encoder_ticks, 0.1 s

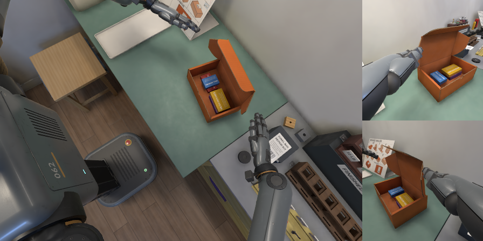R joints 51 86 -65 100 145 -31 -22, 570 -244 960, -12 61 -78, 92 36 14, 28, tips 57 103 74, 33 143 96, 6 153 102, -22 144 97. L joints 66 78 -98 83 -1 39 119, 594 223 960, -20 -59 -78, -88 47 -13, 28, tips 58 -103 74, 33 -143 97, 6 -153 101, -22 -144 97. Torso joints 679. Base. Camera 317 -180 1595, 18 16 -97, 82 -56 6
2631,3025,1304,3188,3702,1690,1794,28,57,103,74,33,143,96,6,153,102,-22,144,97,2799,2930,937,2998,2033,2492,3405,28,58,-103,74,33,-143,97,6,-153,101,-22,-144,97,679,0,0,2048

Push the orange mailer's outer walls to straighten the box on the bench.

2619,3022,1289,3217,3695,1754,1884,28,57,103,74,33,144,96,6,152,102,-21,144,97,2791,2914,929,3007,2059,2459,3458,29,58,-103,74,33,-143,96,6,-152,102,-22,-144,97,681,0,0,2048
